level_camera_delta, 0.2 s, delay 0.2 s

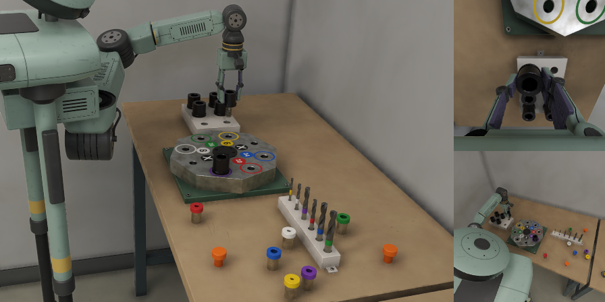R 43 644 1696, 0 100 0, -96 0 -29, 43. Base. Camera 787, 2 44 90, 100 -5 0

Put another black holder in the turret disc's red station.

R518482407500500500491 B500500500
